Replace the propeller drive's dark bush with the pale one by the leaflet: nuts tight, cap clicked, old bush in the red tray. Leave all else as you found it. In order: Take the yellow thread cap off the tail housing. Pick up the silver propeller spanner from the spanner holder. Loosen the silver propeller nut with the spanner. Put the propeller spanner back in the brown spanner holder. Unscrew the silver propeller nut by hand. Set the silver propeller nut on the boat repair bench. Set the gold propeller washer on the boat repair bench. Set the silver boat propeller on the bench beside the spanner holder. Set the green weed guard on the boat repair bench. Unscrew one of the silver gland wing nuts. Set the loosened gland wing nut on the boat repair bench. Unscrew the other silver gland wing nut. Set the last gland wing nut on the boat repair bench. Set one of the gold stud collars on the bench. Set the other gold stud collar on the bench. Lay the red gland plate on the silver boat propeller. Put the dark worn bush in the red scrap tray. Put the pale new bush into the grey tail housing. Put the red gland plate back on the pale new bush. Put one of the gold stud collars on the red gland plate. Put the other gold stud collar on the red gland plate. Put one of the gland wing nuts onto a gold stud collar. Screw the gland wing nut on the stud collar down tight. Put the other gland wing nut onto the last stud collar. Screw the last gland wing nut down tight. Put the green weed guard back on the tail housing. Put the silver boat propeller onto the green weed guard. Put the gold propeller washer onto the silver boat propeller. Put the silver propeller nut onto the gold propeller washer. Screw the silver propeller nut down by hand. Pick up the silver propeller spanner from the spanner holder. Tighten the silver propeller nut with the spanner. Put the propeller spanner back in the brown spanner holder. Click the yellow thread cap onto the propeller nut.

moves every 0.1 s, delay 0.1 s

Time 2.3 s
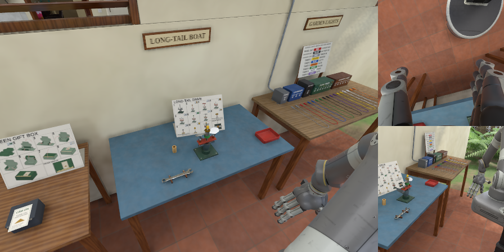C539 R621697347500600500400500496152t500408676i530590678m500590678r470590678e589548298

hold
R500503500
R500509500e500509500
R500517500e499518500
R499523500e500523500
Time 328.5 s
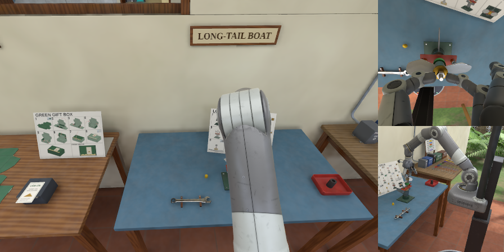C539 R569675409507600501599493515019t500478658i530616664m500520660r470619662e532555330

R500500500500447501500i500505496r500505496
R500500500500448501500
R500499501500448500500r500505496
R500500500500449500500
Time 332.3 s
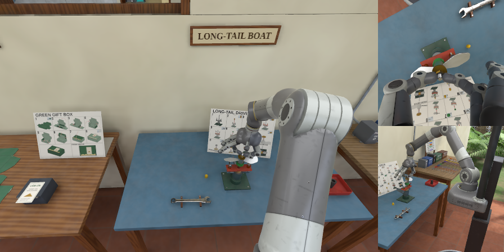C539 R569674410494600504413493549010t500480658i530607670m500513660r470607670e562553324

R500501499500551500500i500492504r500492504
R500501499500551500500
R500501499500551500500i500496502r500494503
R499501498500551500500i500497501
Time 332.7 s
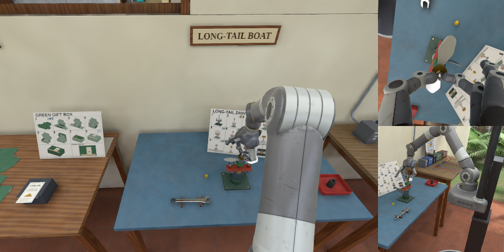C539 R569674410498600507473493596010t500480658i530598675m500513660r470599674e553551324

R499501498500551500500
R499501499500551500500
R499501499500552500500
R499501499500552500500
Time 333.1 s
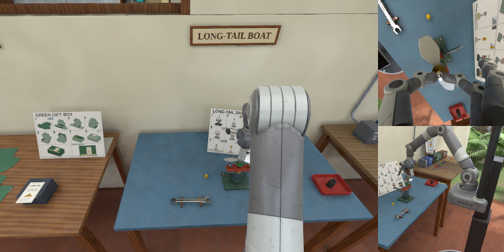C539 R570674410503600506550493587009t500481658i530595676m500513661r470595676e544551326

R499502499499552500500
R499502499499553500500e474511510
R498502499500555500500
R498502499500556500500
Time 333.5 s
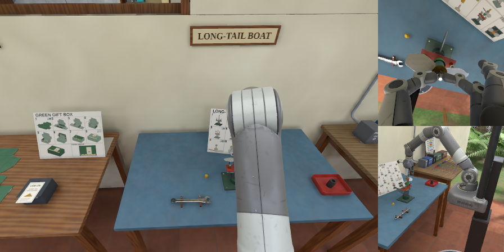C539 R570674409507600502597493523009t500481658i530595676m500513661r470595676e533555329

R498502499499556500500
R498502499499556500500
R498502499500556499500
R498502499500556500500
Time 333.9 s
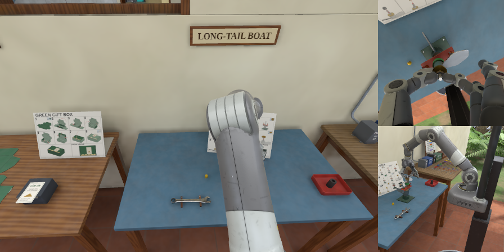C539 R570674409505600496580493441009t500481658i530595676m500513661r470595676e525561334

R498502500499556500500
R498502500499551500500
R499502500500530500500
R499501500500509500500
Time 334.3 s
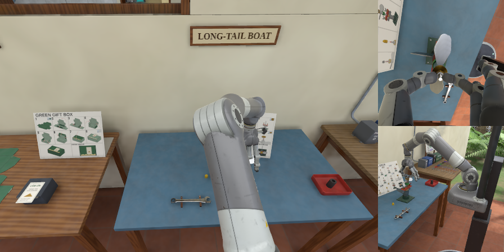C539 R569674409501600493510493401009t500481658i530595676m500513661r470595676e518568338

hold
hold
Rt500503498m500493496
R499501500500498500500t500501500m500498499
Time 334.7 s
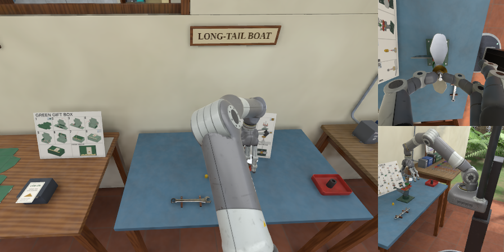C539 R569674409500600493502493400009t500480658i530595676m500513661r470595676e518568338

R499501500500497500500t500499500m500501500
R499501500500492500500t500497500m500503500
R500501500500474500500t500496500m500504500
R501501500500454500500t500495500m500505500
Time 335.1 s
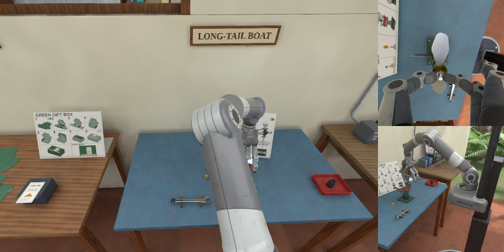C539 R569675409501600493513493401012t500479658i530595676m500515660r470595676e518568337

R501500500500445500500t500497500
R501499500500444500500t500499500
R500499500500444500500t500501500i500512494m500503500r500512494
R500499500500444500500i500517491m500502500r500519490
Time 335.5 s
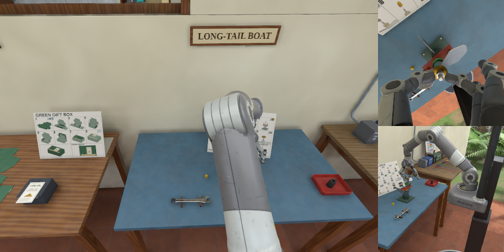C539 R569675409506600496582493444020t500476658i530595676m500519660r470595676e524562334

R500500500500445500500t500502500i500517490r500519489
R500500501500445500500i500516489r500514490
R500500500500446500500i500514490
R500499500500446500500r500507495
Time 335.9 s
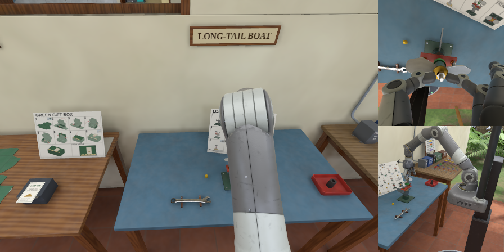C539 R569675409507600502596493526020t500477658i530616664m500520661r470614666e532556330

R500499500500447501500i500506495r500506495
R500500500500447501500
R500500500500448500500r500507494
R500500500500449500500i500503497
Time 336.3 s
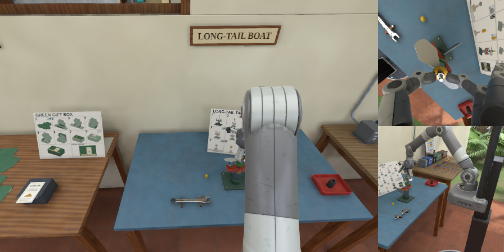C539 R569675409504600506546493588019t500478658i530622660m500520661r470619662e542552326

R500500500500449500500i500504496
R500500500500450501500
R500500500500450501500
R500500500500449500500i500505496
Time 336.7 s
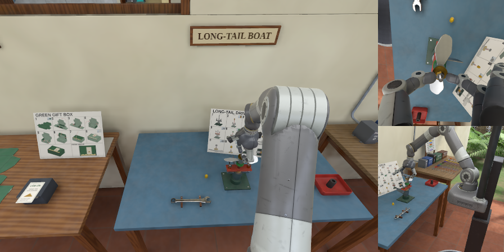C539 R569675410498600507470493595019t500478658i530621660m500520661r470625657e552551324

R500500500500449500500
R500500500500450500500i500503497
R500500499500450500500
R500500499499449500500
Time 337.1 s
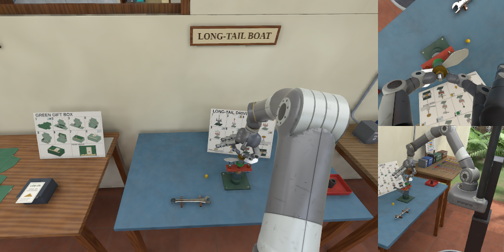C539 R569675409494600504417493555019t500478658i530625656m500520661r470625657e561553324

R500500500499449500500
R500501500500450500500
R500500500500450501500
R500500499500463500500
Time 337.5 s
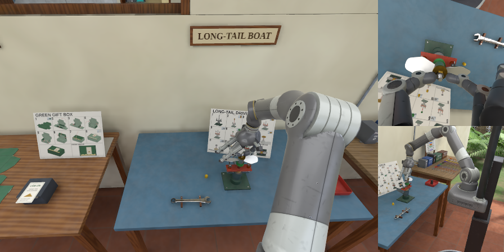C539 R569675409493600498405493470019t500478658i530625657m500520661r470625657e568556325

R500500500500484500500
hold
hold
Rm500499500
Rt500505500m500494500
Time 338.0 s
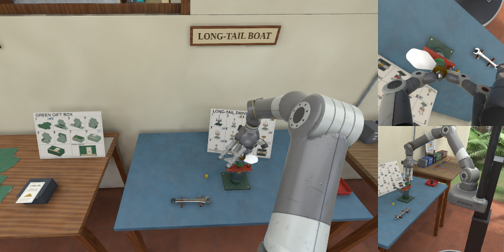C539 R569675409494600496415493448019t500478658i530625657m500520661r470625657e570557325

hold
Rm500494500
Rt500499500m500494500
Rm500494500
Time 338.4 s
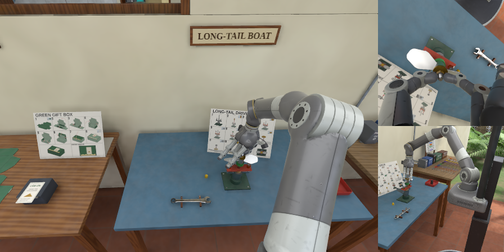C539 R569675409494600496415493448011t500481658i530625657m500515661r470625657e570557325

Rt500501499i500499501m500498499
R500501500t500504498i500495504m500497497r500497502
Ri500493506r500495505
R500501500500514500500t500505498i500493506m500495498r500494505
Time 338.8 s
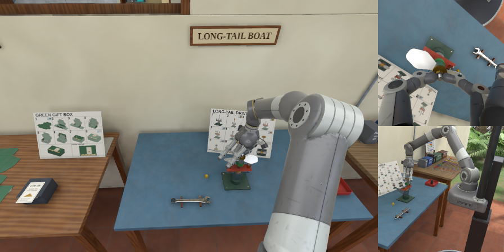C539 R569675409494600496415493448010t500480658i530622659m500513660r470623659e570557325

R500501500500535500500i500492506m500495498r500492506
R500501500500548500500i500492506r500492506
R500501500500552500500i500493505r500493505
R500501500500552500500i500494504r500493504
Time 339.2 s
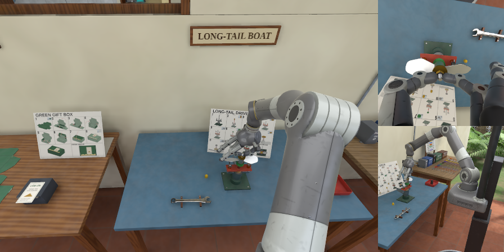C539 R569675409493600500400493501010t500480658i530613666m500513660r470614665e567555325

R500501499500551500500
R500501499500551500500
R500501499500551500500
R500501499500552500500i500498501m500494497r500499501
